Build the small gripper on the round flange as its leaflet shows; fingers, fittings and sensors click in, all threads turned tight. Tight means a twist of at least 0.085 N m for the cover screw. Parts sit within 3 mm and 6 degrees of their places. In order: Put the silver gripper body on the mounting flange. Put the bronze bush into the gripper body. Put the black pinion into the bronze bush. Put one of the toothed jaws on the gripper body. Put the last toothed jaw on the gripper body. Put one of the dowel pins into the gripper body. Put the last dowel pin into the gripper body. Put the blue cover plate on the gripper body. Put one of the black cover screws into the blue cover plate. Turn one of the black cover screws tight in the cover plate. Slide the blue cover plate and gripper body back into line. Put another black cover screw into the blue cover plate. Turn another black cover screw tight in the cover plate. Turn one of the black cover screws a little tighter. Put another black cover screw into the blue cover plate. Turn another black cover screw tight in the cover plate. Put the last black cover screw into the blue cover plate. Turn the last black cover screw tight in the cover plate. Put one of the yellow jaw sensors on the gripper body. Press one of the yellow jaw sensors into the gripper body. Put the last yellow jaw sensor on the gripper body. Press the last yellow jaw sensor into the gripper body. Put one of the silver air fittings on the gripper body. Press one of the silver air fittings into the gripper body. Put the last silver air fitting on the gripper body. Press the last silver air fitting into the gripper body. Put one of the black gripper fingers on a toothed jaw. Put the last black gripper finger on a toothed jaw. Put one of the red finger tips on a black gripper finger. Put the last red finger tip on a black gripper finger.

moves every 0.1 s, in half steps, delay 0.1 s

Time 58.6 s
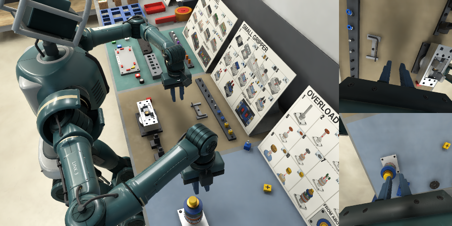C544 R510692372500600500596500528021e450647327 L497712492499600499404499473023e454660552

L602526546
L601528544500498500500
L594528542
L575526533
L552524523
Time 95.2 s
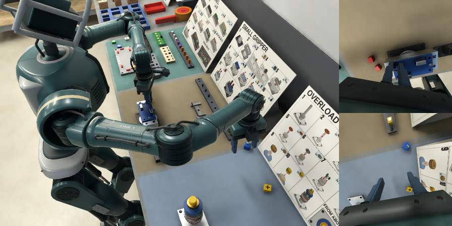C544 R549709423500600500596500528063e493642372 L461714492501600498502498400014e442661565

L497500497499380501500
L498500494499380501500
L499500493499380501500
L500500494497380500500
L502500496497388500486e499510499
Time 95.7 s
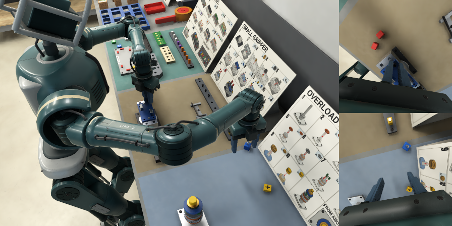C544 R549709423500600500596500528063e493642372 L461714491500600499590499457014e442666565

L503500497499428501500
hold
L504500499499496499500
L504500499499508499500
L504500499500550497500
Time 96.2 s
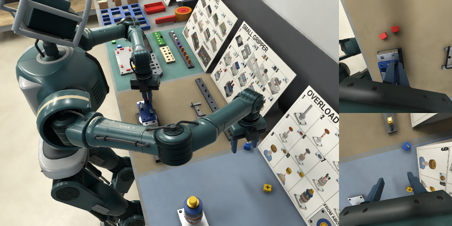C544 R549709423500600500596500528063e493642372 L460714491500600498599500486009e441666565

L504500499500596497500
L506500498500618497500
L506500498500624497500
L509500498500624497500e503482503
L509500498499624496500e501482501
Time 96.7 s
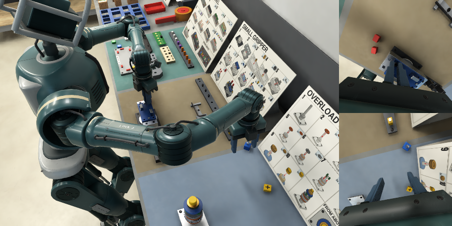C544 R548709423500600500596500528063e493642372 L460714492499600499543500410009e442663565

L510500496499624496500e503484500
L509500495499624496500e503486500
L510500494497624497500e503484500
L510500491497626497500
L510500491497626497500
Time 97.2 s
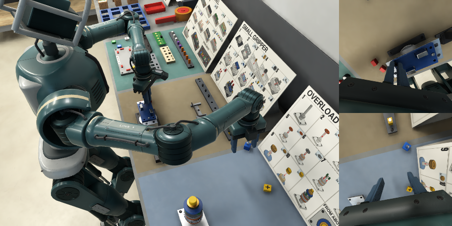C544 R548709423500600500596500528063e493642372 L460714493499600500438499421009e442659565

L509500489496624496500
L509500489496624496500
L508500488497626497500
L506500489497626497500
L505500488496626498500e501486501
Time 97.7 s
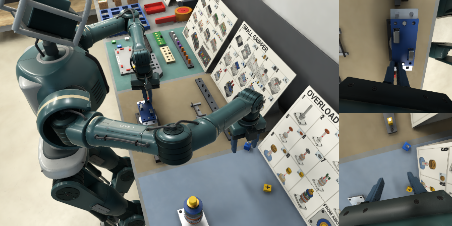C544 R548709423500600500596500528063e493642372 L460714493500600500400500510008e443657565

L505500488496624498500
L503500489499624499500
L503500489499626499500
L502500490497626500500
L502500490497624500500
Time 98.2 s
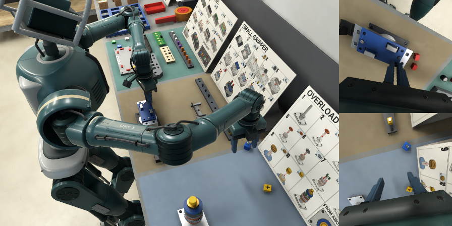C544 R549709423500600500596500528063e493642372 L461714492500600499475501597008e443654565

L502500490499624499500e504486496
L502500490499624499500
L500500492499626499500
L502500493499626499500
L502500493499618499500
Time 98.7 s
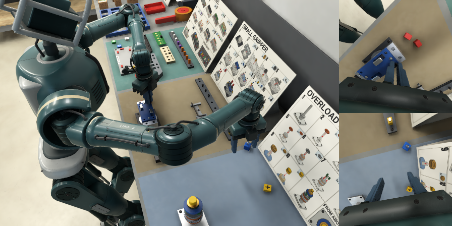C544 R549709423500600500596500528063e493642372 L461714492500600499568501573008e443652565

L503500495499576499500
L503500495499532499500
hold
hold
L503500495499500499510
